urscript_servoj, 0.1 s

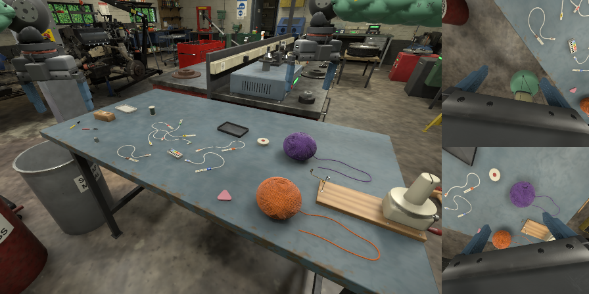R joints 137 56 -120 106 -64 93 -135, 696 -343 275, 0 0 -100, 0 -100 0, 110. L joints 124 59 -105 109 111 -97 49, 690 336 248, 0 0 -100, 0 -100 0, 110. Torso joints 526. Camera 146 -11 446, 83 -11 -55, -13 -99 0
servoj([2.3863, 0.9695, -2.0966, 1.8577, -1.1115, 1.6193, -2.3606]) # right
rq_move(0) # right
servoj([2.1620, 1.0250, -1.8396, 1.9009, 1.9301, -1.7015, 0.8597]) # left
rq_move(0) # left
set_torso([0.526])

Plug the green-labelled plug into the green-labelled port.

servoj([2.3753, 0.9721, -2.0890, 1.8571, -1.1084, 1.5944, -2.3512]) # right
rq_move(93) # right
servoj([2.1540, 1.0161, -1.8378, 1.8988, 1.9285, -1.6957, 0.8481]) # left
rq_move(93) # left
